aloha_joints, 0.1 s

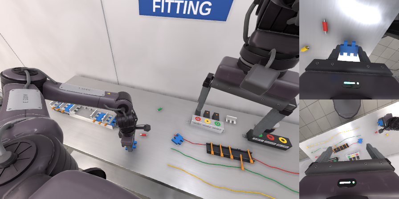R joints 146 11 -102 97 -84 54 173, 375 9 443, 0 0 -100, 0 100 0, 110. L joints 88 76 -115 122 -66 -15 -107, 336 311 45, 1 0 -100, -87 -50 0, 56. Torso joints 855. Base. Camera 125 49 670, 60 41 -69, 57 -82 0
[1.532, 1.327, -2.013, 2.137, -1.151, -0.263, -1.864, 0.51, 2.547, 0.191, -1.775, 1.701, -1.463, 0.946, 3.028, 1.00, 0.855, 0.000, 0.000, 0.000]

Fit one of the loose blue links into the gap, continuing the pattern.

[1.593, 1.504, -1.942, 2.135, -1.262, -0.187, -1.678, 0.43, 2.547, 0.190, -1.775, 1.700, -1.463, 0.946, 3.028, 1.00, 0.855, 0.000, 0.000, 0.000]
